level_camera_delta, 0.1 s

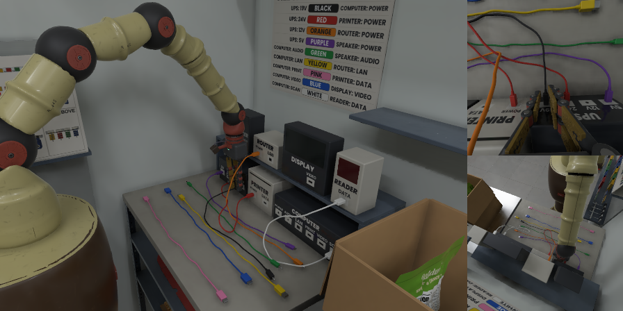R 13 606 1135, 5 100 3, -53 0 85, 19. Base. Camera 660, 0 40 92, 100 0 0

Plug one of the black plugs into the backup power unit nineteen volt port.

R498489499500500500501 B500500500
